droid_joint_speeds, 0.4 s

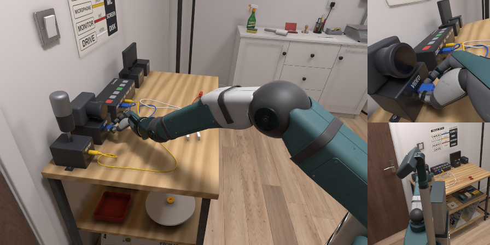R joints 88 58 71 -17 70, 123 -821 47, 59 -64 -49, -73 -68 2, 5, tips 13 35 123, 16 65 126, 7 45 63. Torso joints 480. Base. Camera 438 -184 525, -61 -57 -55, -70 71 5

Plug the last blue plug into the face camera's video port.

[-0.02, 0.03, -0.06, 0.03, 0.00, 1.00, 0.000, 0.000, 0.000, 0.000, 0.000, 0.000, 0.000, 0.000, 0.000, 0.000, 0.000, 0.000, 0.000]
